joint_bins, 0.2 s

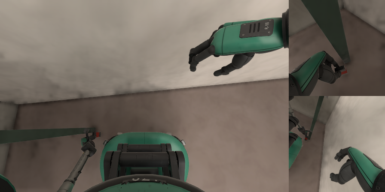R joints 78 90 -46 142 106 -57 -21, 421 -166 719, 0 0 -100, 34 94 0, 48, tips 15 15 124, 23 78 125, 7 78 125, -10 40 66, -22 39 59. L joints -1 9 2 56 -46 -27 149, 198 381 122, 26 -16 -95, 13 -97 20, 1, tips 14 -35 123, 16 -57 125, 7 -45 63, -10 -43 56, -22 -42 50. Torso joints 24. Base. Head 0 46. Camera 271 3 980, 27 0 -96, 0 -100 0

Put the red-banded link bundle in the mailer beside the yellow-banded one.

128 126 128 128 127 127 130 129 128 128 128 128 128 128 128 128 128 128 128 128 128 128 128 129 128 128 127 128 129 128 0 128 128 128 128 128 128 128 128 128 128 128 128 128 128 128 128 118 107 131 128 128
